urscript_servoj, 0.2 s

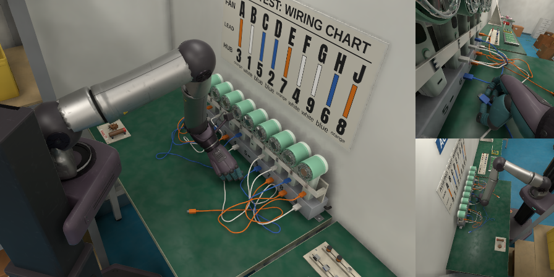R joints 52 75 25 94 77 -64 16, 398 -379 -4, 28 -36 -89, -78 -62 0, 9, tips 18 29 106, 18 63 108, 6 44 74, -10 40 66, -21 39 59. Torso joints 779. Base. Camera -459 -472 901, 73 17 -66, 24 -97 1
servoj([0.9121, 1.3035, 0.4361, 1.6430, 1.3428, -1.1107, 0.2842])
rq_move(231)
set_thumb([0.018, 0.029, 0.106])
set_index([0.018, 0.063, 0.108])
set_middle([0.006, 0.044, 0.074])
set_ring([-0.010, 0.040, 0.066])
set_little([-0.021, 0.039, 0.059])
set_torso([0.779])
set_base([0.000, 0.000, 0.0000])

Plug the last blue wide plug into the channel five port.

servoj([0.9109, 1.3064, 0.4354, 1.6408, 1.3431, -1.1107, 0.2837])
rq_move(240)
set_thumb([0.018, 0.031, 0.106])
set_index([0.019, 0.058, 0.108])
set_middle([0.006, 0.044, 0.075])
set_ring([-0.010, 0.040, 0.065])
